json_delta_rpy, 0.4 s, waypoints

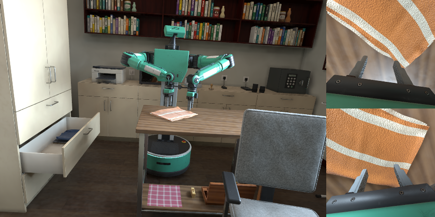R 585 8 518, 8 2 -100, 95 -30 7, 64. L 630 171 519, 1 0 -100, -96 30 -1, 64. Base. Camera 2170 22 909, -97 -3 -26, -5 100 6

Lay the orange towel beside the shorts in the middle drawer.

{"right": {"position": {"x": -71.4, "y": -22.8, "z": -16.1}, "rotation": {"roll": -0.9, "pitch": 3.9, "yaw": -25.4}, "grip": 0.64}, "left": {"position": {"x": 4.8, "y": -55.4, "z": -16.0}, "rotation": {"roll": 0.2, "pitch": 0.1, "yaw": -25.4}, "grip": 0.64}, "base": {"forward": 0.0, "left": 0.1, "turn_left": 0.0}}
